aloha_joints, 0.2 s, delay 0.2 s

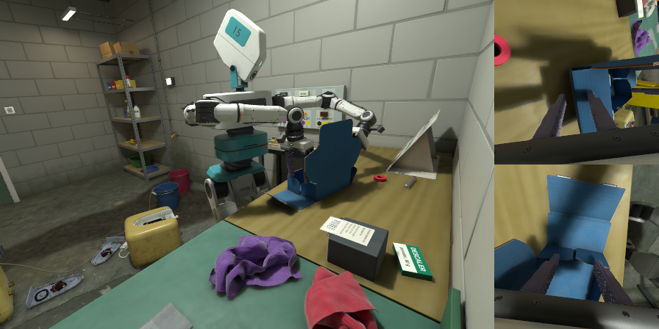R joints 96 12 -98 84 -80 77 -24, 463 30 86, -2 14 -99, -100 -9 0, 71. L joints 96 74 -112 86 139 -65 0, 465 322 77, 11 -68 -72, 5 -72 69, 45. Torso joints 335. Base. Camera 1090 -554 437, -83 46 -32, 50 86 -6
[1.674, 1.296, -1.947, 1.504, 2.419, -1.134, -0.005, 0.35, 1.673, 0.202, -1.706, 1.460, -1.392, 1.339, -0.422, 0.55, 0.335, 0.000, 0.000, 0.000]

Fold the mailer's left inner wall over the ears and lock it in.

[1.669, 1.262, -1.986, 1.533, 2.504, -1.058, -0.022, 0.35, 1.663, 0.195, -1.735, 1.457, -1.417, 1.311, -0.415, 0.55, 0.333, 0.000, 0.000, 0.000]
